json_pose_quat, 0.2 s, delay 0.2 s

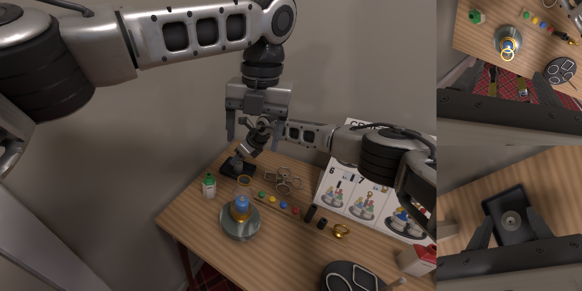R 653 -135 72, 34 33 -88, 69 -73 0, 60. L 434 -109 307, 0 0 -100, -45 -89 0, 85. Base. Camera 127 -8 517, 81 -7 -58, -9 -100 0
{"right": {"position": [0.653, -0.135, 0.072], "rotation": [0.092, -0.901, -0.358, -0.227], "gripper": 0.060}, "left": {"position": [0.434, -0.109, 0.307], "rotation": [0.000, 0.973, -0.230, 0.000], "gripper": 0.085}, "base": [0.000, 0.000, 0.000]}

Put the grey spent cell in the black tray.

{"right": {"position": [0.643, -0.144, 0.138]}}
